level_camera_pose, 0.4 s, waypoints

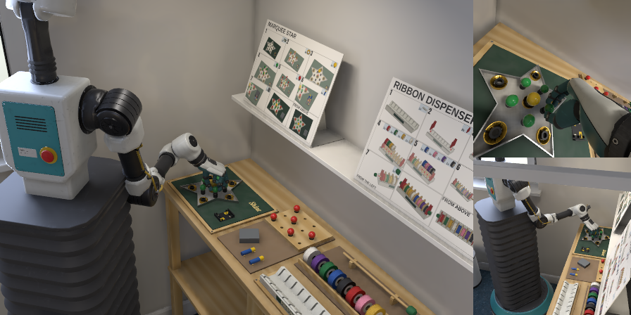R -64 1106 1734, 1 100 0, 98 0 22, 15, tips 15 32 124, 24 61 125, 6 62 125, -10 43 56, -22 42 51. Base. Camera 1160, 1 49 87, 100 -1 0
R484776683501600500598500522015t500500500i500500500m500500500r500500500l500500500 B500500500

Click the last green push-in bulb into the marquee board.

R484779683501600500598500522001t502526489i498489496m499485493r500499500l501499500
